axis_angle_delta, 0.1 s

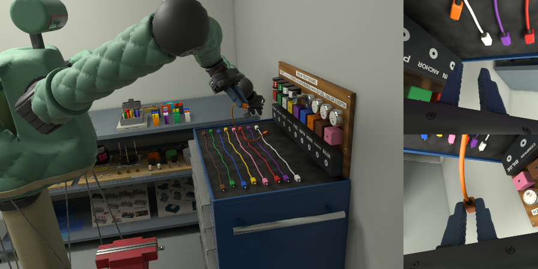R 692 -278 267, 32 -62 -72, 92 39 7, 14. L 888 38 109, 50 48 -72, -68 73 1, 22. Camera 293 -1282 587, 22 90 -37, 96 -28 -10

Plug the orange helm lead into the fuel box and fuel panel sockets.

right position: 0.0 0.0 0.0; gripper: 0.0
left position: 0.9 -3.0 -3.3; rotation: -0.13 -0.08 -0.99 4.0
